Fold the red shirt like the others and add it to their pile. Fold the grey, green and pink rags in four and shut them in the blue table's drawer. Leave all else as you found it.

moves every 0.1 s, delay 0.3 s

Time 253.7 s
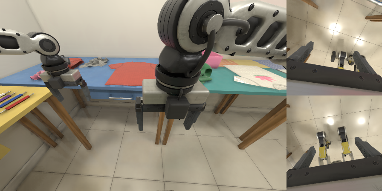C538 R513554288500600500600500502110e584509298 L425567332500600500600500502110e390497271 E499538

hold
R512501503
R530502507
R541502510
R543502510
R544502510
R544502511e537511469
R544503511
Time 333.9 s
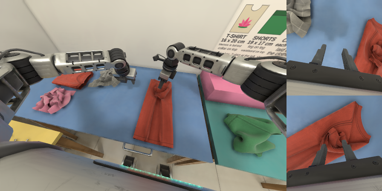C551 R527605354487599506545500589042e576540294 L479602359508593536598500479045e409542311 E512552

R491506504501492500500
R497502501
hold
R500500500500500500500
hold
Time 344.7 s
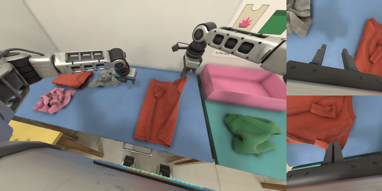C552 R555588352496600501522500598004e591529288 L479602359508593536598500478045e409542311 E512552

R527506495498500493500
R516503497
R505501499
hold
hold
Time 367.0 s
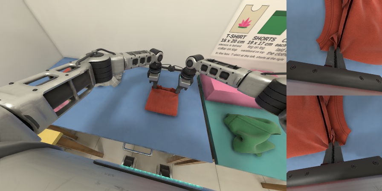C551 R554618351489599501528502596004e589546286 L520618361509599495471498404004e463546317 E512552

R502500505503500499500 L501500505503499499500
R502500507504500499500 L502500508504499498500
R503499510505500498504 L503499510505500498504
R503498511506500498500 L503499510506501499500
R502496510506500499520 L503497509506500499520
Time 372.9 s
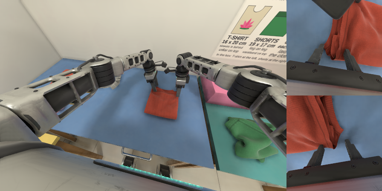C551 R557620351510598484528513595058e572546293 L522619361533592478472487405059e464550316 E512552

R499503496 L498502496
R499503495500500500491 L498502495500500500490
R499503494 L498502495500500500490
R500503495500500500492 L498502496500500500490
R499504495500500500500 L499502495500500500490
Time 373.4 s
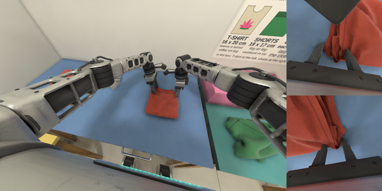C551 R556621350510598484528513595033e572547293 L521621360533592478472488405050e463551316 E512552

R499504495500500500490 L498503496500499500490
R499504494 L499503495500500500490
R499505494500500500492 L498503495500500500490
R499505493500501500492 L498504495500500501490
R499505493 L498504494500500501490
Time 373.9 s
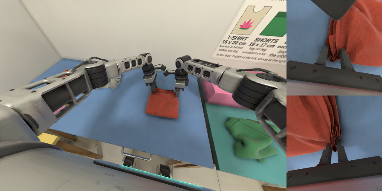C551 R555621348510598484528512595016e576547292 L521621357533592478472488405029e457552317 E512552

L498504496500500500490
R500504496 L498504498500500500493
R500497496501500499500e508494499 L498497498502500500494e491495503
R500489497503500499500 L498489498504500500500
R500484497504500499500 L498483498504500499500
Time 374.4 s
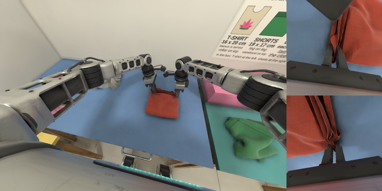C551 R555621345510598485529512595009e579547291 L520620355534592479472488405009e453553317 E512552

R500482497504500498500 L499482498504500499500
R500488499502500499495 L500488499
hold
R500500500500500500500
hold
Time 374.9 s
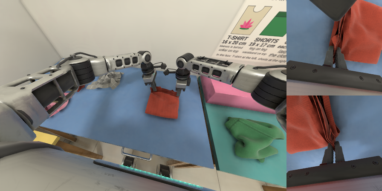C551 R554614344512599491528505596007e585542290 L520614354534593485472495404008e445549319 E512552

hold
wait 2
R499490497503500499500 L499491497503500499500
R498481493505500499500 L498481493505500499500
R498477491506500499500 L497476491506500498500
R498477491505500498500 L497477491506500498500
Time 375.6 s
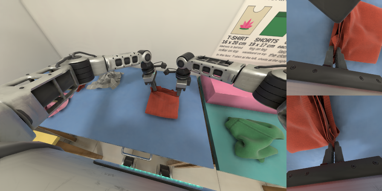C551 R554614344512599491528505596005e585542289 L520613354534593485472495404008e445549319 E512552

R498477492505500498500 L497477492506500498500
R498478491505500498500e511485495 L497478491505500498500e483485501
R497479488506500498500e512485494 L497478488505500498500e483486500
R495480485505500499500 L496480485505500499500
R495480484505500499500 L495480484506500499500
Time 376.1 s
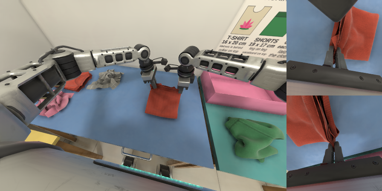C551 R553602339515599501528494596005e593536286 L518602350537593495472506404008e434544319 E512552

R496480484505500498500 L495480484506500498500
R495480484505500498500 L495480483505500498500
R495481483505500498500 L495480483505500499500
R495481483505500498500 L495480484505501499500
R495480484505500499500 L495481484505501498500
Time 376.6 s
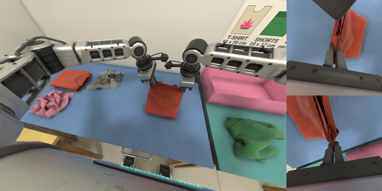C551 R551592332517598511528484595005e599529283 L516591343540592504472516405008e425537318 E512552

R495480485506500499500 L495480484506500498500
R496480485507501498500 L496480485507500498500
R496479486507501497500 L496480486507500498500
R496479486507500497500e499484499 L496480486507500498500
R495480486507500498500 L496479485507500498500
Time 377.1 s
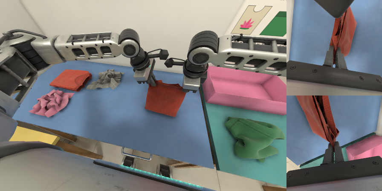C551 R548581323520596521527474593005e602524280 L513580334543589513473527408008e418533316 E512552

R496480487507499498500 L496479486507500498500
R497478497507496498500 L496479492507497498500
R498477508507493497500 L496478499507493498500e498485499
R498478513507492497500 L497477502507492498500e500484500
R498478513508492497500 L496477502507492498500
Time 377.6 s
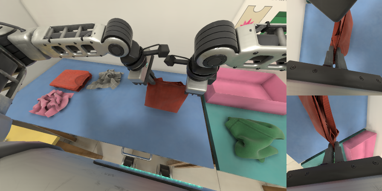C551 R545568315525590535526459587005e602517279 L511568325547584526474541413008e413528315 E512552

R498477513508492497500 L496478501508491497500
R499479512507492498500 L496480501507492497500
R499486508504495499500 L498487501504495498500
R500495503502498499500
hold
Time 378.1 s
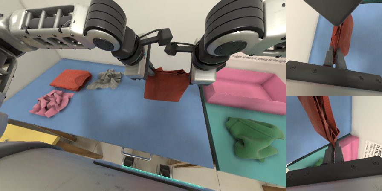C551 R544556321523583551511446583005e602511278 L509555325546577544489554417008e413521315 E512552

L500500500
hold
hold
hold
hold
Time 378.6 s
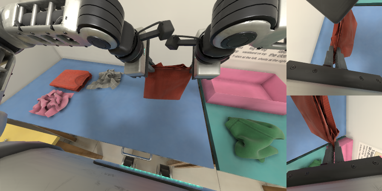C551 R544552323522581555506443582005e603509277 L508552325545575549494557418008e414520315 E512552

hold
L500500500501500500500
hold
hold
hold
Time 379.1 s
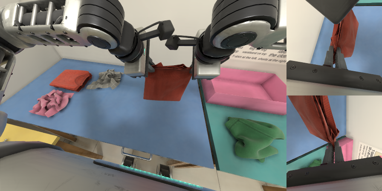C551 R544552323522581555506443582005e603510277 L508552325545575549494557418008e414520315 E512552

hold
hold
hold
hold
hold
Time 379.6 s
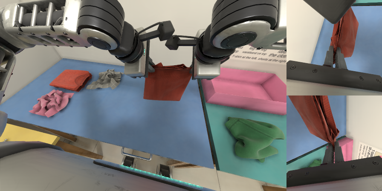C551 R544552323522581555506443582005e603510277 L508552325545575549494558419008e414520315 E512552

hold
hold
B494500500
B481500500
B466500500
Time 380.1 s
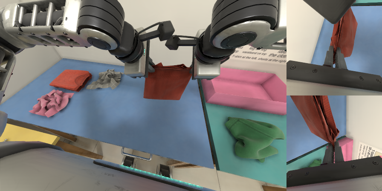C551 R544552323522581555506443582005e603510277 L508552325545575549494558419008e414520315 E512552

L499498497 B453500500
B445500500
B443500499
B446500499
B454500500
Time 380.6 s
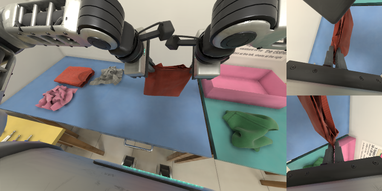C552 R544552323522581555507443582005e603510277 L508552325545575549494558418008e414520315 E512552

B465500500
B480500500
B494500501
B501500506
B502500512
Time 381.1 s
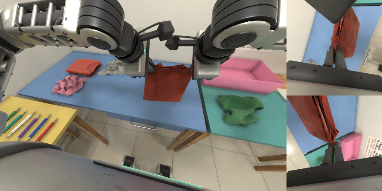C551 R544552323522580555506442581005e603510278 L508552325545574550494558419008e414520315 E512552

B500500520
R499500499 B499500528
R499500500 L499500500 B499500535
B500500541
B500500547
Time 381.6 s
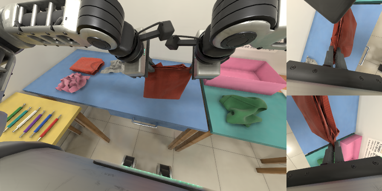C552 R544552323522581555506443582005e602510278 L508552325545575549494558419008e413520314 E512552

B500500554
B499500560
R499500500 L499500500 B499500564
B500500568
B501500573
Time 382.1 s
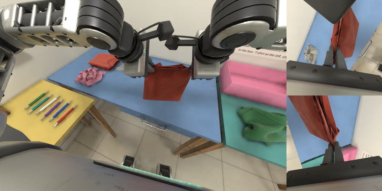C551 R544552323522581555507443582005e602510277 L508552325545575549494558419008e414520315 E512552

B500500576
B500500579
R500499500500499500500 L499499499500499500500 B500500581
R500500500 B500500582
B500500583
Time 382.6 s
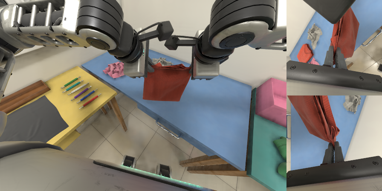C552 R544553323522581555507443582005e602509277 L508552325545575549494558419008e413520314 E512552

L500500500 B500500583
B500500582
B500500581
B500500579
B500500576
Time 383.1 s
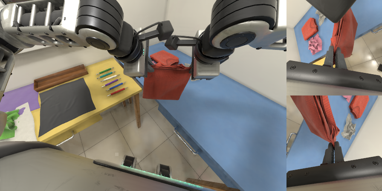C551 R544552323522581555506443582005e603510277 L508552325545575550494558419008e414520315 E512552

B500500573
B500500569
B500500565
B500500559
B500500554
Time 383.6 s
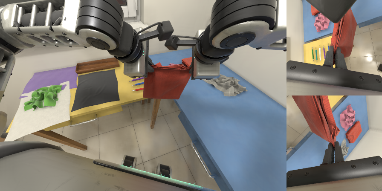C552 R544552323522581555506443582005e603510277 L508552325545575550494558419007e414520315 E512552

B500500548
L501500500 B500500542
B500500535
R501500500 B500500528
B500500521
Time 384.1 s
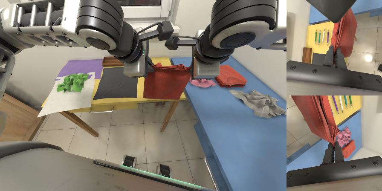C551 R544552323522581555506443582005e603510277 L508552325545575550494558419007e414520315 E512552

B500500514
R501500499500501500500 L501499500
B504500496
B511500484
B520500471
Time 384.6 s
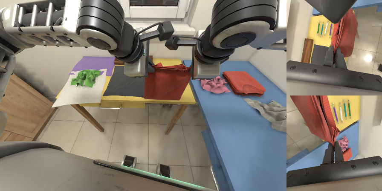C551 R544552323522581555506443582005e603510277 L508552325545575550494558419007e414520315 E512552

L501501501499501500500 B529499459
B537498448
R502500501 B543497439
B547497432
R501500500 L501500500 B550497428
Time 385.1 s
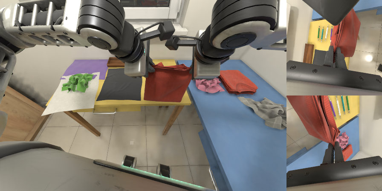C551 R544552322522581555507443582005e604510277 L508552325545575550494558419007e416520318 E512552

L501500500 B551497425
B551496426
B549496429
B546497434
B541498441
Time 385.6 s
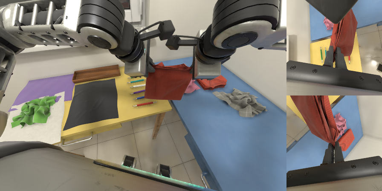C552 R545552322522581555507443582005e603510277 L509552325545575549493557418007e414520315 E512552

B534498450
B526499461
L499499499501500500500 B518500473
B509500487
R498500500 L498500499
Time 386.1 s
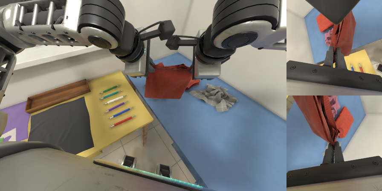C552 R544552322522581555507443582005e603510276 L509552325545575549494557418007e414520314 E512552

hold
hold
R500500500
hold
hold
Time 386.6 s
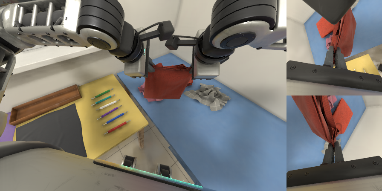C551 R544552323522581555507443582005e603510277 L508552325545575549494558419007e414520315 E512552

R500500500
hold
hold
hold
hold
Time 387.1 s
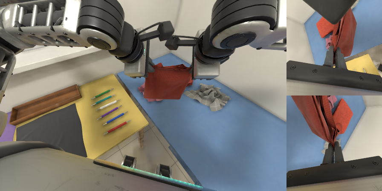C551 R544552323522581555507443582005e603510277 L508552325545575549494558419007e414520315 E512552

hold
hold
hold
hold
hold
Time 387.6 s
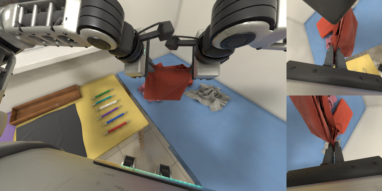C551 R544552323522581555507443582005e603510277 L508552325545575549494558419007e414520315 E512552

hold
hold
hold
hold
hold
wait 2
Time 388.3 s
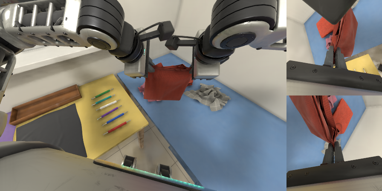C551 R544552323522581555507443582005e603510277 L508552325545575549494558419007e414520315 E512552

hold
R504500513501497500500 L505500509501497500500
R509501527503493500500 L510501518503494500500
R512502533503492501500 L512502522503492500500
R511501532504492501500 L511501522503492499500
R509500532504491500500 L510500522504493499500
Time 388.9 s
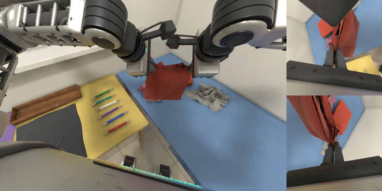C551 R545552326520580556504442581005e603510277 L510552328543574552496559419007e415520315 E512552

R509501532504491500500 L511501522504493500500
R510501532504492501500 L512501522503492500500
R511501531504492501500 L511500521503492499500
R510500531504492500500e502502498 L510501521504493499500
R510500532504492500500e500502500 L511501521504493500500
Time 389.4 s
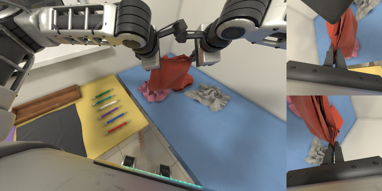C551 R551553344510577564492437577005e608515274 L516553340536570562508563423007e425521319 E512552

R511502532505493500500 L513502523504492501500
R512503532506494500500 L515502524505492501500e526496503
R512503533507495500500 L516503524506493502500e527497502
R512503533507495501500 L515503524506493502500
R512503533507495501500 L515504525506493502500
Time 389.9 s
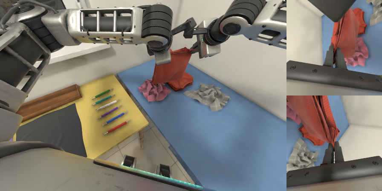C551 R557554361501572570482432571005e609518273 L523554352526566571519568429007e436521321 E512552

R512502533507495500500 L516503525506493502500
R512503533507495500500 L516503524506493502500
R512503533507495500500e492505508 L515503523506493502500
R511503532507495500500 L515503524506493502500
R510503532507496500500 L514504524506493502500
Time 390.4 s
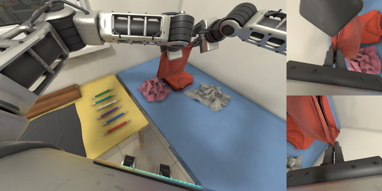C551 R564555378494564577476424561005e607522276 L531554364514559579524576439007e451520322 E512552

R503506533507498501500 L507507526506494503500
R495508534508500502500 L498508530507496504500
R491509534508501502500 L493510531507497504500
R491509534508501502500 L493510531507496504500
R491509533508501503500 L495509529507496504500
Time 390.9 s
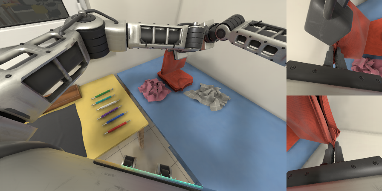C551 R569559398487553584473417548005e600528282 L537558379500550587527584452007e466524319 E512552

R492508531508501502500 L494509527506497504500
R493507523506501501500 L494507520504498503500
R494505512504501501500 L495506511503500502500
R496504507503501502500 L497504506503500501500
R496504506502501502500 L496504505502500501500
